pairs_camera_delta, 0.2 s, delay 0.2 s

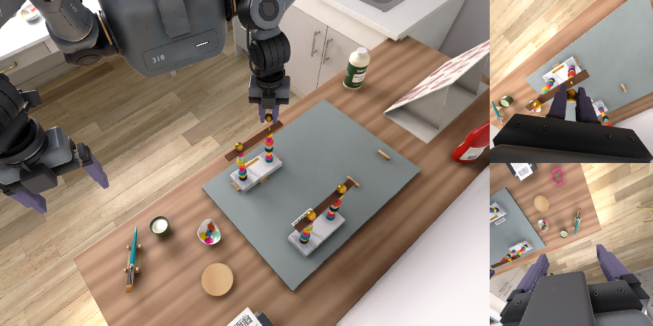R -291 47 540, 6 54 84, -91 38 -18, 94. L 63 -122 845, 5 54 84, 99 6 -10, 21. Base. Camera 894, -6 -54 -84

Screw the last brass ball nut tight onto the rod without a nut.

R: position x=+0 y=+0 z=+0 | L: position x=+2 y=+6 z=+10 grip=-21
